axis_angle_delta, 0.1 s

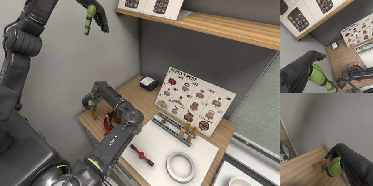R 385 185 966, 0 0 -100, -39 92 0, 14, tips 15 26 125, 15 67 125, 6 43 74, -10 40 66, -22 40 59. L 499 94 1439, -22 -3 -97, -97 -9 22, 96, tips 15 12 123, 21 -106 124, 4 -106 125, -13 -107 122, -28 -104 102. Base. Camera 107 -417 1651, 58 43 -69, 58 -81 -2

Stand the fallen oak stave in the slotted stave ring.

right position: 0.0 -0.1 -1.3; gripper: 1.4; thumb: 0.0 0.0 0.0; index: 0.0 0.0 0.0; middle: 0.0 0.0 0.0; ring: 0.0 0.0 0.0; little: 0.1 0.0 -0.1
left position: 0.0 0.0 0.0
base: 0.0 0.0 0.0
